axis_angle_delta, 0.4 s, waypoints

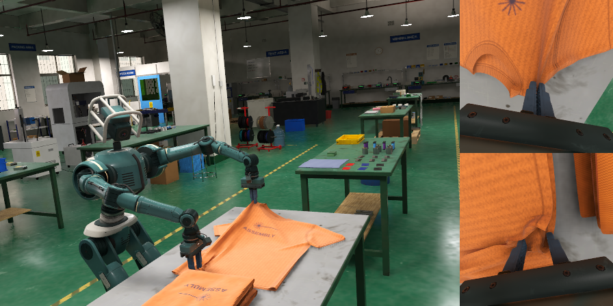R 608 -280 815, 0 4 -100, -1 -100 -4, 38. L 598 310 913, 0 1 -100, -100 0 0, 3. Base. Camera 1489 -1554 1512, -47 87 -16, 88 46 -9

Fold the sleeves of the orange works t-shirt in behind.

right position: -0.1 0.4 -0.4; rotation: 0.92 0.31 0.26 1.1; gripper: 3.1
left position: 0.0 0.0 0.0; rotation: 0.68 0.73 -0.01 0.1; gripper: 0.5
base: 0.0 0.0 0.0
